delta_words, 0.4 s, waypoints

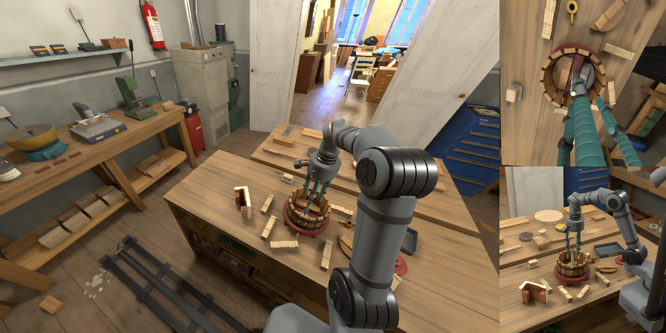R 262 553 448, 0 100 1, 53 0 -85, 56. Base. Camera 761, 0 66 75, 100 0 0

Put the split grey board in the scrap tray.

R down 136 away 2 tipleft 1
